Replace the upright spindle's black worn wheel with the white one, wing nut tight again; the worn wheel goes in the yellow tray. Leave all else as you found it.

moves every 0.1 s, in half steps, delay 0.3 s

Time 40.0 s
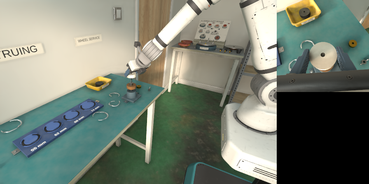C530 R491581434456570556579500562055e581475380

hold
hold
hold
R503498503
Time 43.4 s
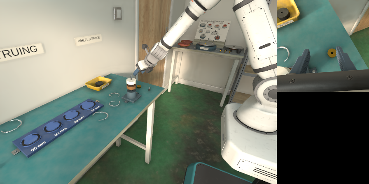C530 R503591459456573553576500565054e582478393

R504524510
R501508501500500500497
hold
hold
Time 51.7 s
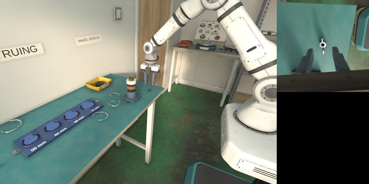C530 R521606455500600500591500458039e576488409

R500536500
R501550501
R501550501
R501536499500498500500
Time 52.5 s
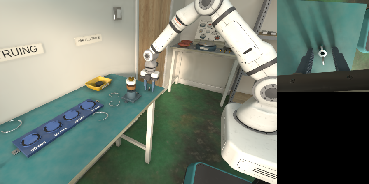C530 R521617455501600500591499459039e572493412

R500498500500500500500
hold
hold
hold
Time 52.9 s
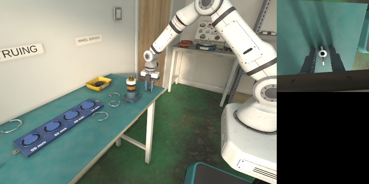C530 R521617455500600500591500459023e572493412

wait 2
R493476493
R483448486
R471426475
R461418468
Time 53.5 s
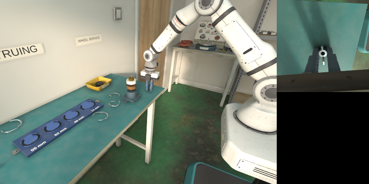C530 R521617455500600500591500459016e572494412

R454414464
R453414462
R451416461
R450420460
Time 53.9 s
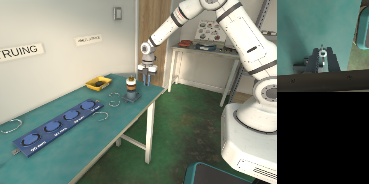C530 R515604451500600501591500459016e574488406

R443430455
R440446452
R447472457
R458492465
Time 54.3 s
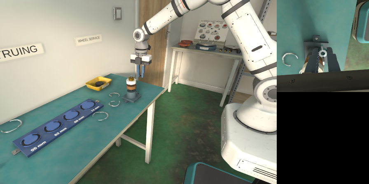C530 R505586443500600501591500459016e575484398

R476502481
hold
hold
hold
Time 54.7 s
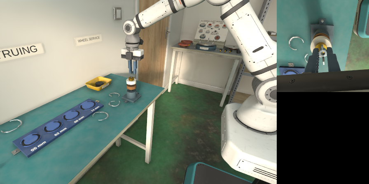C530 R494578434501600501591500459016e571485394

R500502500
R500504500
R500510500
R500516500
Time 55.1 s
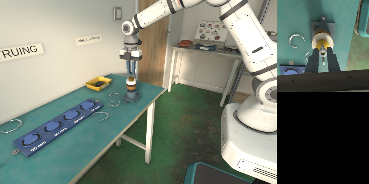C530 R493579433500600500591500459016e570486394

R500520500
R500518500
R501512501
R500504500500508500500
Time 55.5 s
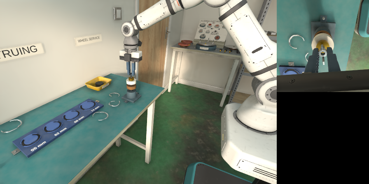C530 R493581433500600500591500459016e569486394

R500504500500546500500
R500504500500588500500
R500504500500610500500
R500504500500616500500
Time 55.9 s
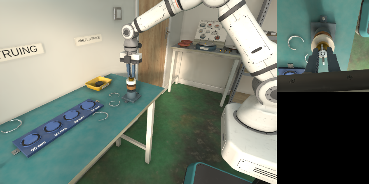C530 R493583433500600500590500457016e569487395

R500504500500616500500
R500504500500608500500
R500504500500570500500
R500504500500528500500
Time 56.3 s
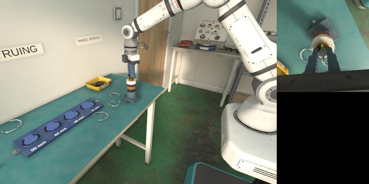C530 R493583433500600500540500408016e569487395

hold
hold
R500504500500502500528
hold
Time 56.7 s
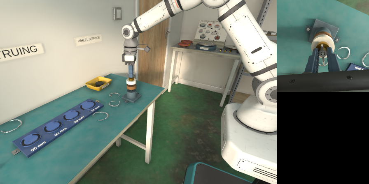C530 R493583433500600500490500401016e569487395

R500504500500500500500
hold
hold
hold
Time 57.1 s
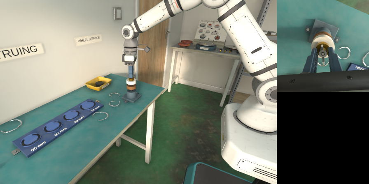C530 R493583433500600500489500401025e569487395

R497496503
R483490514
R471484528500498500500
R472488543500488500500
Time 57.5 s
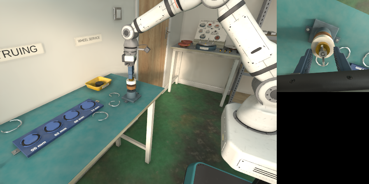C530 R493583433500600500489500401044e569487395

R486496552500476500500
R512500544500468500500
R535500530501468501500
R548498504501468501500
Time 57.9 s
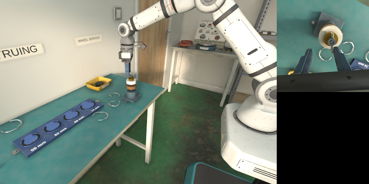C530 R488581440501600500495500400045e565491398

R546498484500468500500
R522500462500468500500
R494500448500468500500
R467500451500468500500
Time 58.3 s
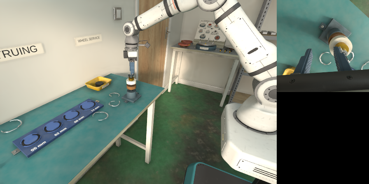C530 R494581444500600500518500402044e568490400

R450500465499468499500
R441502493499468499500
R445502517500468500500
R473500538500468500500
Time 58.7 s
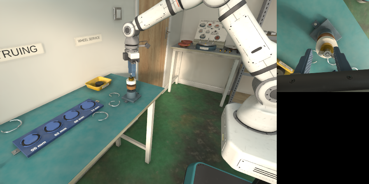C530 R492581435500600500540500409044e570487396

R502500545501468501500
R528500540501468501500
R542498523501470501500
R545498492500470500500
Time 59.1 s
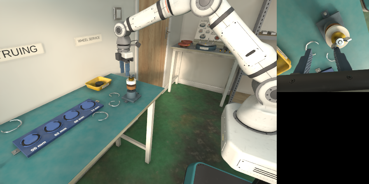C530 R484581439501600500561499421044e562494398

R536500462500468500500
R511500445500468500500
R484498443499468499500
R461500454499468499500
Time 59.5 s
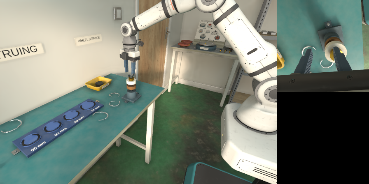C530 R491582441500600500577500437043e567491399

R447500471500468500500
R453500503500468500500
R466500531500468500500
R488502545499470501500
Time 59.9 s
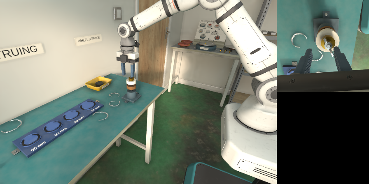C530 R487581431500600500590500457044e566489394

R511500545500470503500
R536498529501468501500
R549500505500468500500
R543500472500468500500
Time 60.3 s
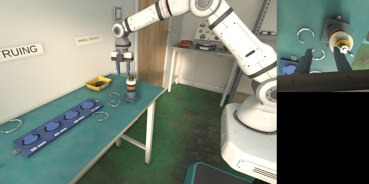C530 R482582437500600499598499478044e561495397

R529500452501468499500
R505500439501468499500
R485500439500468500500
R465498464500470500500
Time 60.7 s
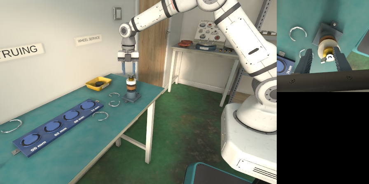C530 R489582437500600500600500499044e566490397

R453500492499470499500
R456500520500468500500
R473502538499468501500
R505500545499468501500
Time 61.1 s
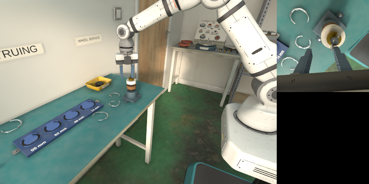C530 R486582426500600501597500525045e566488392

R528500540500468500500
R546500513501468501500
R554498487501468501500
R549498461500470500500
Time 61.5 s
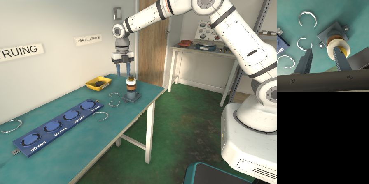C530 R483582434500600500588500547043e562493395

R533500454499472499500
R514500489499482499500
R499500531
R495500535
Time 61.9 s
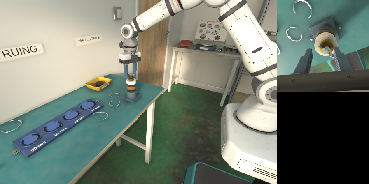C530 R492582431499600500577500564044e569486394

R497500514
hold
hold
R500508500500500500490
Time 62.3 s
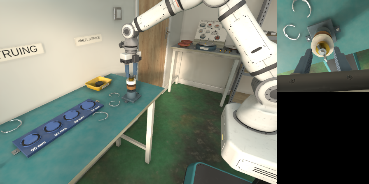C530 R493582433500600499572500570044e569486394

R500514497500500500460
R499512499500500500460
R500504500501500501460
R500500500501500501466
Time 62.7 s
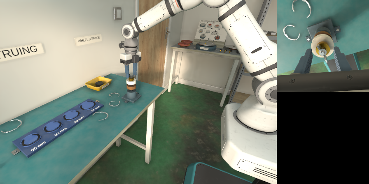C530 R493583433500600500572500570044e569487395

hold
hold
R500500500500508500500
R500500500500544500500
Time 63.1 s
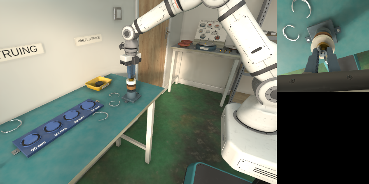C530 R493584433499600500572500570016e569487395

R500500500499586499500
R500500500499606499500
R500500500500610500500
R500500500500612500500
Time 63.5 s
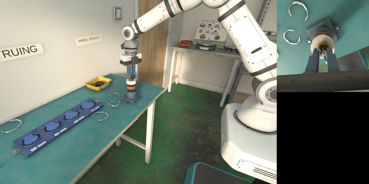C530 R493584433500600500585500553015e569487395

R500500500500612500500
R500500500500612500500
R500500500500606500500
R500500500500586500500
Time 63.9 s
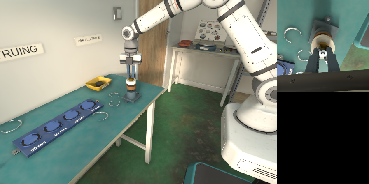C530 R493584433500600500599500485015e569487395

R500500500500560500500
R500500500500532500500
hold
R500500500500506500500
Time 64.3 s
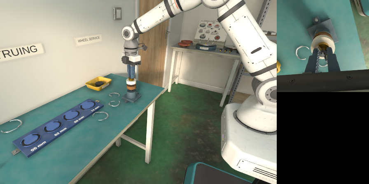C530 R493584433500600500560500420015e568487395

hold
hold
R500500500500504500534
hold
hold
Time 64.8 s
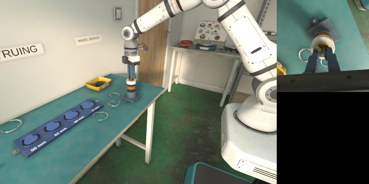C530 R493584433500600500553500415016e568487395

hold
hold
hold
hold
hold
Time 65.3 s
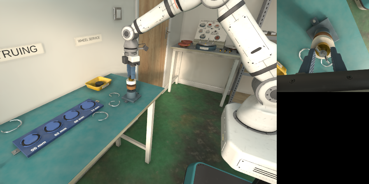C530 R493584433500600500552500415036e568487395

R501494499
R501470499
R503444497501500504500
R514434492507500516500
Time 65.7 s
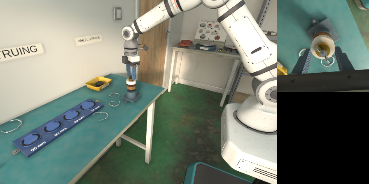C530 R493584433500600500552500414050e568487395

R527436488514500529500
R536442482518500536500
R537448481521500539500
R537454481521500539500
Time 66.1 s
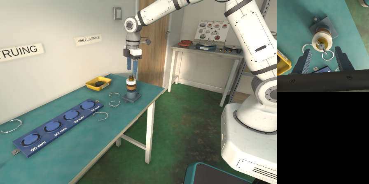C530 R494574432492600504551507415050e574482392

R536456482519500537500
R530464485515500530500
R520474489512500521500
R510486496505500511500
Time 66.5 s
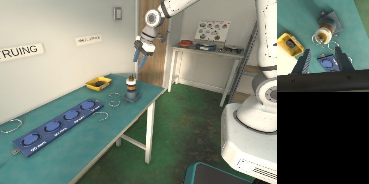C530 R502563428465592518546533418050e595469381

hold
R500502500500500500500
hold
hold
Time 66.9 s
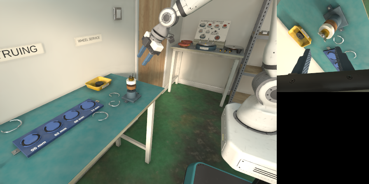C530 R506558426453585524540545420050e607465375

hold
hold
hold
hold
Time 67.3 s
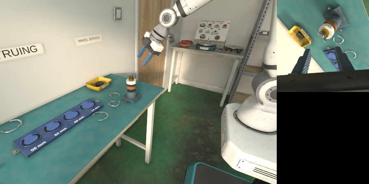C530 R506558426453585524540545420050e607465375

hold
hold
hold
hold
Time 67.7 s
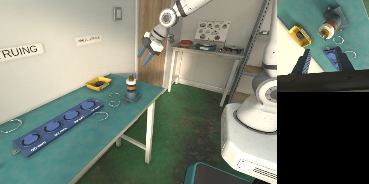C530 R506558426453585524540545420050e607465375

hold
hold
hold
hold
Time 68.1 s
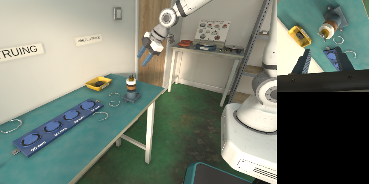C530 R506558426453585524540545420050e607465375

done
